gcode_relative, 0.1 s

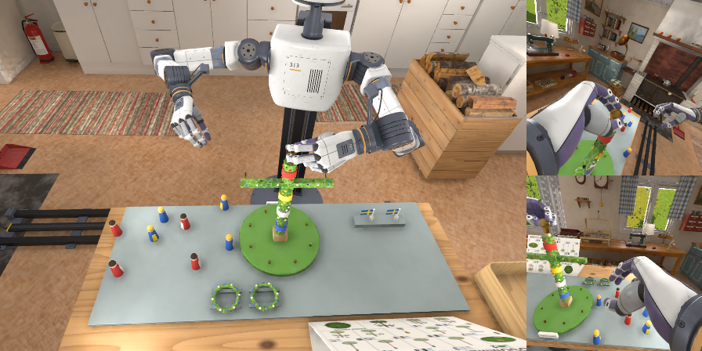R 539 -266 314, 29 60 -74, 94 -3 35, 36, tips 15 21 125, 23 72 126, 6 73 126, -10 40 66, -21 39 60. L 643 3 418, -31 -81 -50, -88 44 -16, 17, tips 15 -32 124, 25 -61 125, 5 -66 125, -10 -43 56, -22 -42 51. Base. Camera 1194 5 891, -68 -9 -72, -18 98 4

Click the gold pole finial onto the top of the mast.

T1 G91 G1 X4.7 Y2.2 Z-3.8 A-0.5 B-0.1 C0.0 S35.0
T1 M100 (thumb) 0.0 2.1 0.0
T1 M100 (index) 0.1 -2.1 -0.3
T1 M100 (middle) -0.8 -2.0 0.2
T2 G91 G1 X0.0 Y0.0 Z0.0 A0.1 B0.2 C0.0 S2.1
T2 M100 (thumb) -0.7 1.9 1.0
